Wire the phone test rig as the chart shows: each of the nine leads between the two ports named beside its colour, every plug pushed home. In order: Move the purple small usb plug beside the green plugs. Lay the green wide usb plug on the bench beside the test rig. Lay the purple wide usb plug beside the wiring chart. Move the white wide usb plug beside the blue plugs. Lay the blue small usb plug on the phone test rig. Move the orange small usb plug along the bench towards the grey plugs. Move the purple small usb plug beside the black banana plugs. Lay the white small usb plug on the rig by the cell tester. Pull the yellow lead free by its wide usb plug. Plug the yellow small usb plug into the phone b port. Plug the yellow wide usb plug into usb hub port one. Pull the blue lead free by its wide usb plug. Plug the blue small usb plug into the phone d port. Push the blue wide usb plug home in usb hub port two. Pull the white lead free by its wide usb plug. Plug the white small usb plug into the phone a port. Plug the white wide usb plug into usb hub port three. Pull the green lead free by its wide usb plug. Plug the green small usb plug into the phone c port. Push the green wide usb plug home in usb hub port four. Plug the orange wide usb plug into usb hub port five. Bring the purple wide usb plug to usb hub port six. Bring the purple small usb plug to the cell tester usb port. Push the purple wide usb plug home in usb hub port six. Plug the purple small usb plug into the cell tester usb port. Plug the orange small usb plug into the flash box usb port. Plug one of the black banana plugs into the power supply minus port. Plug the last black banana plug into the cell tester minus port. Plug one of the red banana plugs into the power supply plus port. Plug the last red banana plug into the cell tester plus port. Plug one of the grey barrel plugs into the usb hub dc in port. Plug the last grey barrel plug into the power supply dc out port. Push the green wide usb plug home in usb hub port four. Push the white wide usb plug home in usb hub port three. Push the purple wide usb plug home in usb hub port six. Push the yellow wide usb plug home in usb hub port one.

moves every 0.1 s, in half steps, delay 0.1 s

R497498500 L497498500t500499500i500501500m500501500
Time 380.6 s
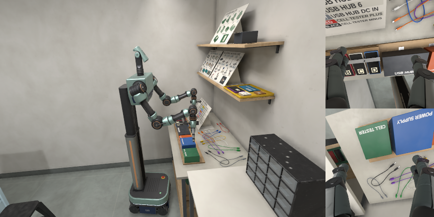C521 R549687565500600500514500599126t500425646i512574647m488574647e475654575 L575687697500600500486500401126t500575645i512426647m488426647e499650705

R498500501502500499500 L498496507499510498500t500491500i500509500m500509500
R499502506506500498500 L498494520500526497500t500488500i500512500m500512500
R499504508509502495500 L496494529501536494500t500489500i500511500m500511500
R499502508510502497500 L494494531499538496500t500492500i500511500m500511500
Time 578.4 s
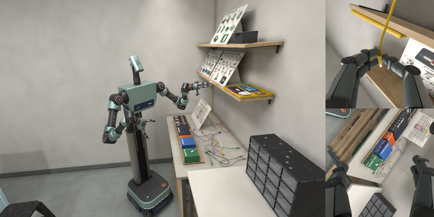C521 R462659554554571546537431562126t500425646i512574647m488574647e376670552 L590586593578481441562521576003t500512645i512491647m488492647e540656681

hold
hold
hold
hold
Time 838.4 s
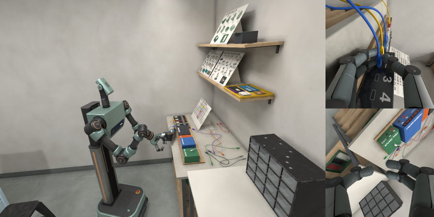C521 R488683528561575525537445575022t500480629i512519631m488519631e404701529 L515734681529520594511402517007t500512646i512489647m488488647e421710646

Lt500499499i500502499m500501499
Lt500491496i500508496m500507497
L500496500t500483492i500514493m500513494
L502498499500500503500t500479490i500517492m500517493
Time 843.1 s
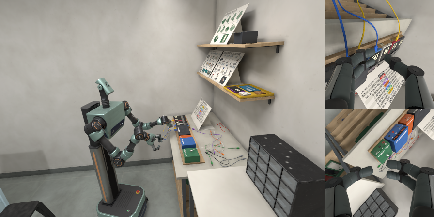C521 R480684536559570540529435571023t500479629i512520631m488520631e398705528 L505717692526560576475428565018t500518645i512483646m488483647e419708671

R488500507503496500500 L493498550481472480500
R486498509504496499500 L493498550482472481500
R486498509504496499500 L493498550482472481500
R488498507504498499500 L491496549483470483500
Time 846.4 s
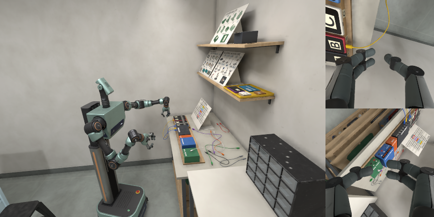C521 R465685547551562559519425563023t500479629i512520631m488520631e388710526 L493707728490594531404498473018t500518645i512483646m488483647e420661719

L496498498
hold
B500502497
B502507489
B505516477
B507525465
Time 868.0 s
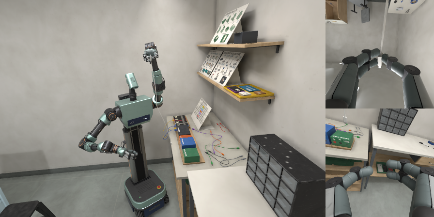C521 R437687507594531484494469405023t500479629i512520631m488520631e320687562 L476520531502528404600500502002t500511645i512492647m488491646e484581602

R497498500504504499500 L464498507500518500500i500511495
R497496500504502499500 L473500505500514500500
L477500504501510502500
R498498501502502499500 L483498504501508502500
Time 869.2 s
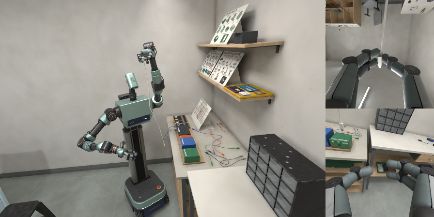C521 R436687506594530483491473404023t500479629i512520631m488520631e318685562 L466520531488529405599501488003t500511645i512492647m488490646e482580603

hold
hold
hold
hold
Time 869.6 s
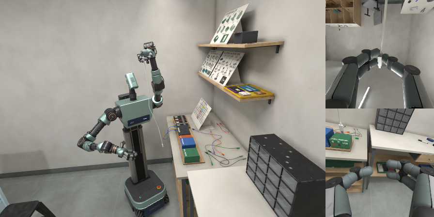C521 R436686506594530483491473404023t500479629i512520631m488520631e318685562 L466520531488529405599501488003t500511645i512492647m488490646e483580603

L501498504
hold
hold
B500500501
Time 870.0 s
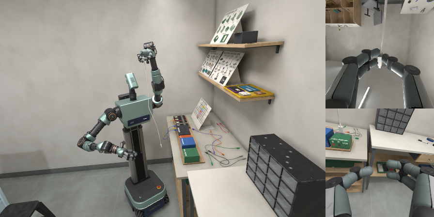C521 R436687506594530483491473404023t500479629i512520631m488520631e318685562 L466520531488529405599501488003t500511645i512493647m488490646e483580603

B499500505
B498501510
B496502515
B495503520
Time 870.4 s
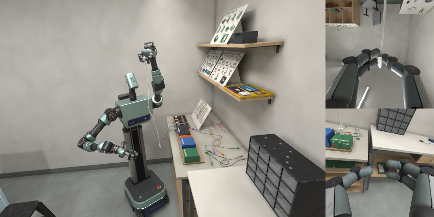C521 R438687507594530484493473404023t500479629i512520631m488520631e319685561 L468520532490529405599501490003t500511645i512493647m488490646e483580605

B494503525
B494504529
B493504533
B491505538
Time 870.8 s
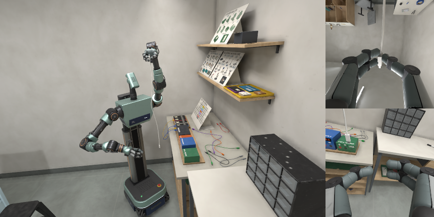C521 R449686512595530492500473404023t500479629i512520631m488520631e325685557 L477520540497529404600501497003t500511645i512493647m488490646e485580612

B490505543
B489505547
B488506551
B487507555
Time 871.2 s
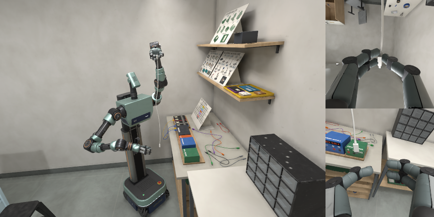C521 R465686522595530504512473404023t500479629i512520631m488520631e336685551 L489520554509529405599501510003t500511645i512493647m488490646e488580626

B487507559
B486507562
B484507567
B484507569
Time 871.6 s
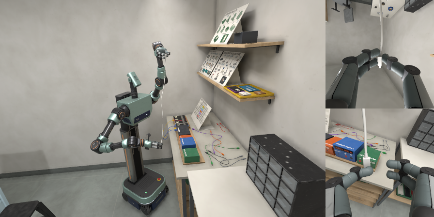C521 R485687540593530521529473408023t500479629i512520631m488520631e352685546 L503520575526529408596501527003t500511645i512492647m488490646e490580645

B483508572
B483509575
B482509576
B482508579
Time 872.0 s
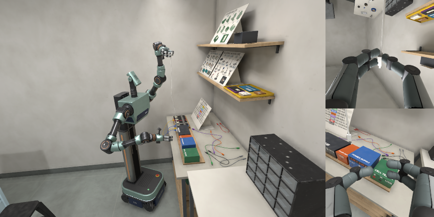C521 R504686565587530540548473416023t500479629i512520631m488520631e373685543 L514520603545529416588501547003t500511645i512493647m488490646e486580669

B481509582
B480509584
B479510587
B480509586
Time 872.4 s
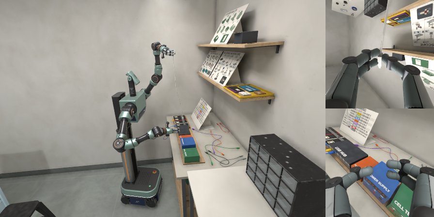C521 R519687598574530560567473430023t500479629i512520631m488520631e397685545 L520520637564529429574501567003t500511645i512493647m488490646e477580694

B480509588
B480509588
B479510589
B479510589
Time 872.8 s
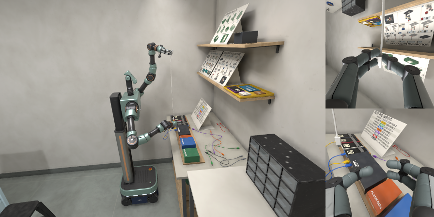C521 R526687636556530577582473450023t500479629i512520631m488520631e421685553 L516520675580529448554501584003t500511645i512493647m488490646e461580718

B479510589
B479510589
B479510590
B479509590
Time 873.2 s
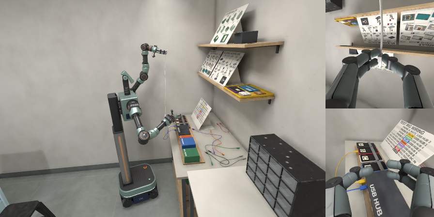C521 R522687676535530589593473473023t500479629i512520631m488520631e443685567 L503520710591529470531501595003t500511645i512493647m488490646e438580737

B480509587
B480509586
B480509584
B480509585
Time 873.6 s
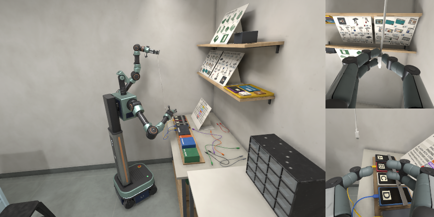C521 R509687711511530595596473498023t500479629i512520631m488520631e460685587 L482520740596529495505501600003t500511645i512493647m488490646e412580750

B481509580
B482509579
B482509577
B483508575
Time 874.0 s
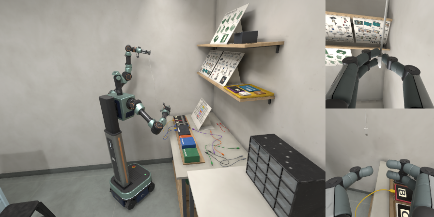C521 R489686740488530595594473520023t500479629i512520631m488520631e471685608 L456520762594529517482501598003t500511645i512493647m488490646e385580755

B483508572
B484508568
B485507564
B486507562
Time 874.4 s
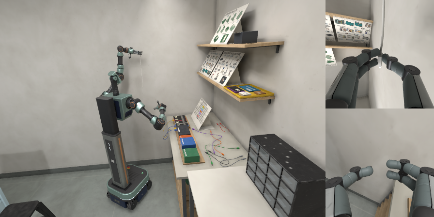C521 R467686761469530590588473539023t500479629i512520631m488520631e476685629 L430520775589529536462501593003t500511645i512493647m488490646e361580754

B487506558
B488506552
B489506549
B490506545
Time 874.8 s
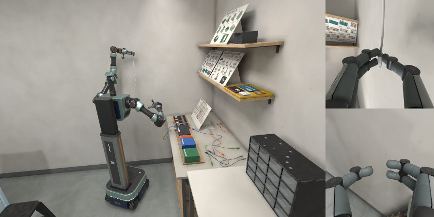C521 R446687775455530584580473553023t500479629i512520631m488520631e477685646 L407520782581529550447501585003t500511645i512493647m488490646e343580750

B490505541
B491504536
B493503532
B494503527
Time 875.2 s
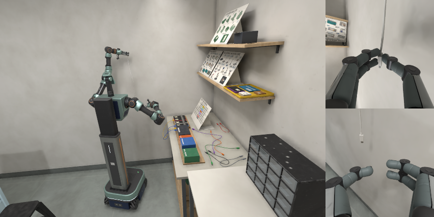C521 R430686782445530578574473562023t500479629i512520631m488520631e475685658 L390520785575529559438501578003t500511645i512493647m488490646e330580745

B495503522
B496503518
B497502513
B498501508
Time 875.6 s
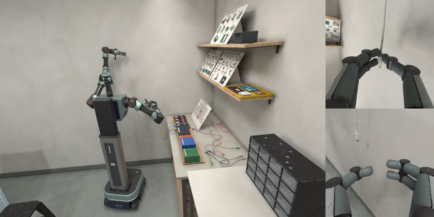C521 R421687785440530574570473567023t500479629i512520631m488520631e474685665 L382520785571529564433501574003t500511645i512493647m488490646e323580741

hold
hold
hold
hold
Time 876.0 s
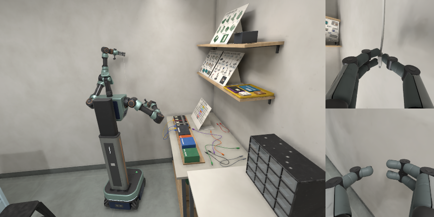C521 R420686785440530574569473567023t500479629i512520631m488520631e474685666 L380520785571529565432501574003t500511645i512493647m488490646e321580741

hold
hold
hold
hold
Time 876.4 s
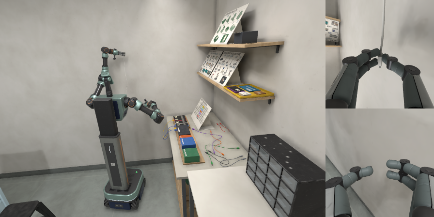C521 R420686785440530574569473567023t500479629i512520631m488520631e474685666 L380520785571529565432501574003t500511645i512493647m488490646e321580741

hold
hold
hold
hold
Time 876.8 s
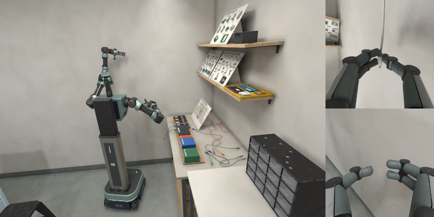C521 R420687785440530574569473567023t500479629i512520631m488520631e474685666 L380520785571529565432501574003t500511645i512493647m488490646e321580741

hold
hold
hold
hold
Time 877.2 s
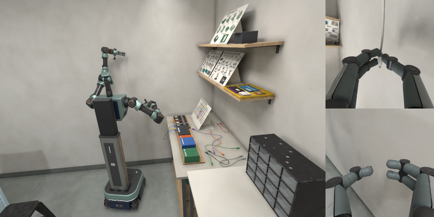C521 R420686785440530574569473567023t500479629i512520631m488520631e474685666 L380520785571529565432501574003t500511645i512493647m488490646e321580741

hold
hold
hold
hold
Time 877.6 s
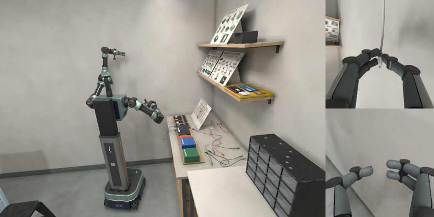C521 R420687785440530574569473567023t500479629i512520631m488520631e474685666 L380520785571529565432501574003t500511645i512493647m488490646e321580741

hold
R493500495 L497498497
R489502493500500503500
R483502488499500506500 L500498497500502500500
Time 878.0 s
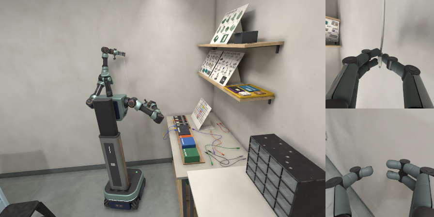C521 R419687785440530574569473567023t500479629i512520631m488520631e474685666 L381520785571529565432501574003t500511645i512493647m488490646e321580741

R480504485499500508500 L502498496
R475506482498498510500 L502498496500502500500
R469506479496498511500 L502500496
R468504477499500511500 L503500497500502500500
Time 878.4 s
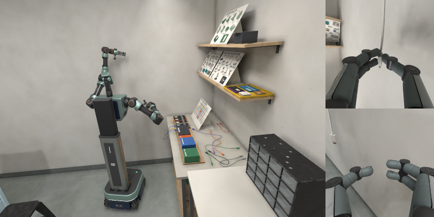C521 R415688782437527573570479568023t500479629i512520631m488520631e472687664 L382520785571529564433501574003t500511645i512493647m488490646e321580740

R471504477499500511500 L503500497500504500500
R471504477497500513500 L503498495
R470502476497500513500 L503498495503502500500
R471502477497500513500 L505498496503502500500
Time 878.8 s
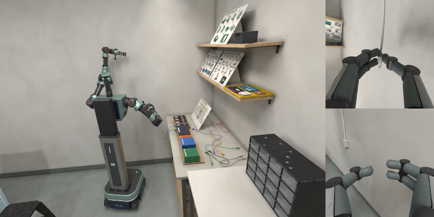C521 R409689778435522573572486568023t500479629i512520631m488520631e469690660 L383520785572530562435501576003t500511645i512493647m488490646e322580740

R472502476497500513500 L505498496500504500500
R474500478497500513500 L503498497
R474498478497500513500 L502498496500502500500
R479496481499500511500 L502500496500502500500
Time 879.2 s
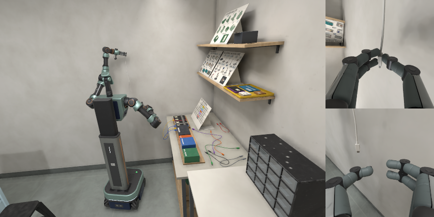C521 R404690773434517573573494568023t500479629i512520631m488520631e465693656 L385520785574529561436500577003t500511645i512493647m488490646e322579739

R483496483499500508500 L502500496
R487498487499500506500 L500500497500502500500
R490498491499500506500 L500498497
hold
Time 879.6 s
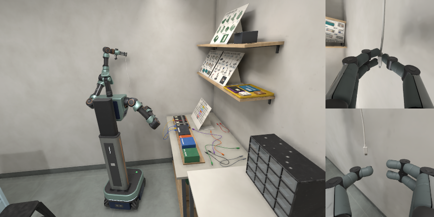C521 R401690770433514573574499568023t500479629i512520631m488520631e462694653 L386521785574530560437500578003t500511645i512493647m488490646e322579739

hold
hold
hold
hold
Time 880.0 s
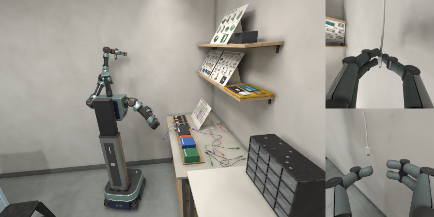C521 R400689770433513573574500568023t500479629i512520631m488520631e462695652 L386521785574530560437500578003t500511645i512493647m488490646e322579739

R496498498
R494498499
hold
hold
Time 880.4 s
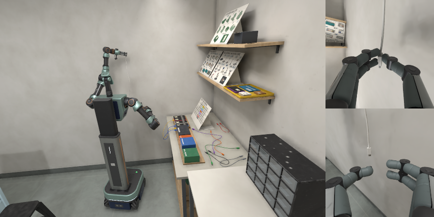C521 R400689770433513573574500568023t500479629i512520631m488520631e461696652 L386521785574530560437500578003t500511645i512493647m488490646e322579739

hold
hold
hold
hold
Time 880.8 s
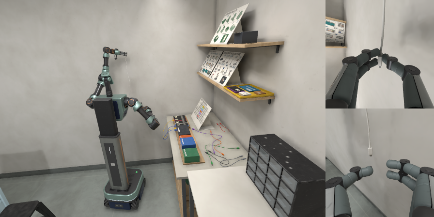C521 R400690770433513573574500568023t500479629i512520631m488520631e461696652 L386521785574530560437500578003t500511645i512493647m488490646e322579739

hold
hold
hold
hold
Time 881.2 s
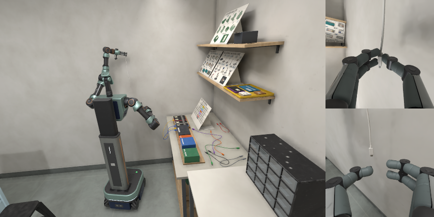C521 R400690770433513573573500568023t500479629i512520631m488520631e461696652 L386521785574530560437500578003t500511645i512493647m488490646e322579739

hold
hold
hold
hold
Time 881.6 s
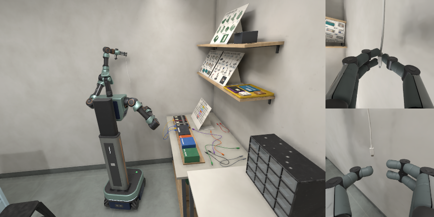C521 R400690770433513573573500568023t500479629i512520631m488520631e461696652 L386521785574530560437500578003t500511645i512493647m488490646e322579739

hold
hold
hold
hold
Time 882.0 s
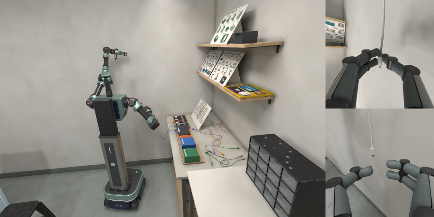C521 R400690770433513573573500568023t500479629i512520631m488520631e461696652 L386521785574530560437500578003t500511645i512493647m488490646e322579739

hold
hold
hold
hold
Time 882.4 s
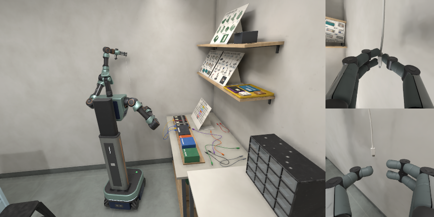C521 R400690770433513573573500568023t500479629i512520631m488520631e461696652 L386521785574530560437500578003t500511645i512493647m488490646e322579739

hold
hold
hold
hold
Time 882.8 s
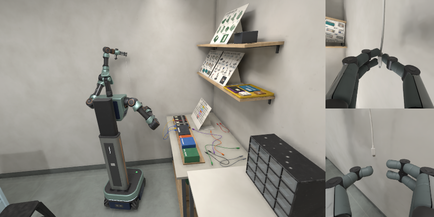C521 R400690770433513573573500568023t500479629i512520631m488520631e461696652 L386521785574530560437500578003t500511645i512493647m488490646e322579739

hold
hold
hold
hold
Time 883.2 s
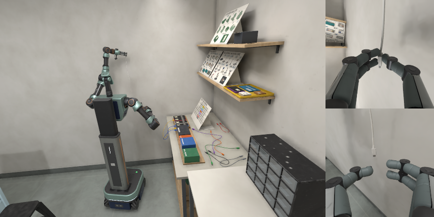C521 R400690770433513573573500568023t500479629i512520631m488520631e461696652 L386521785574530560437500578003t500511645i512493647m488490646e322579739

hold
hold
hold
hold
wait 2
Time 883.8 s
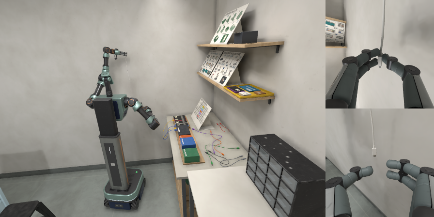C521 R400690770433513573573500568023t500479629i512520631m488520631e461696652 L386521785574530560437500578003t500511645i512493647m488490646e322579739

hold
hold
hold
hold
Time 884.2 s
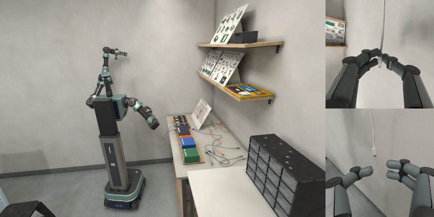C521 R400690770433513573573500568023t500479629i512520631m488520631e461696652 L386521785574530560437500578003t500511645i512493647m488490646e322579739

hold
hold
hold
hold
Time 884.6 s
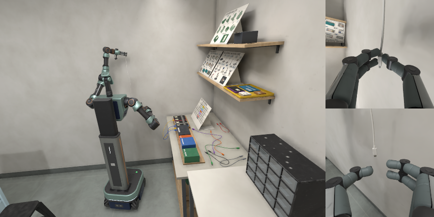C521 R400690770433513573573500568023t500479629i512520631m488520631e461696652 L386521785574530560437500578003t500511645i512493647m488490646e322579739

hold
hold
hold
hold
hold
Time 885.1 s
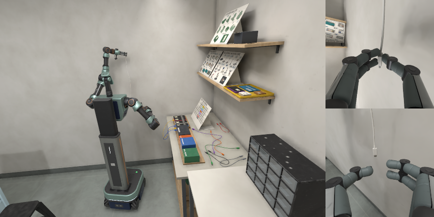C521 R400690770433513573573500568023t500479629i512520631m488520631e461696652 L386521785574530560437500578003t500511645i512493647m488490646e322579739

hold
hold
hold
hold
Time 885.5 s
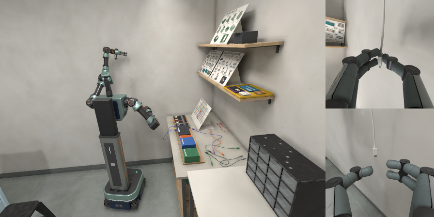C521 R400690770433513573573500568023t500479629i512520631m488520631e461696652 L386521785574530560437500578003t500511645i512493647m488490646e322579739

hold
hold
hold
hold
